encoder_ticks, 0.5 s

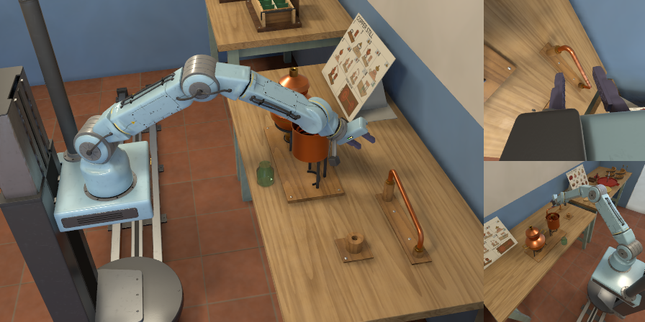R joints 21 52 13 71 15 16 -103, 817 -147 222, 73 4 -68, 63 -43 65, 40. Torso joints 490. Base. Camera 327 -1340 1176, 9 78 -62, 99 -16 -6
2285,2635,2195,2856,2222,2230,874,40,490,0,0,2048

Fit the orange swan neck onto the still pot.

2361,2803,2336,2809,2187,1863,857,35,490,0,0,2048
